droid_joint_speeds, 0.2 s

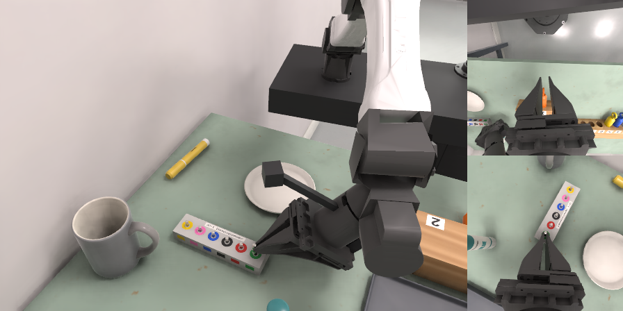R joints 13 53 72 51 128 -95, 559 -330 42, 18 -59 -79, -96 -29 0, 4. L joints 51 31 80 68 90 52, 272 -19 110, 0 -1 -100, -1 100 -1, 14. Camera 862 -247 489, -70 -28 -66, -35 94 -3

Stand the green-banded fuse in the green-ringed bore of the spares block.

[0.00, -0.03, 0.04, 0.00, -0.05, 0.00, 0.98, 0.00, 0.00, 0.00, 0.00, 0.00, 0.00, 0.82]
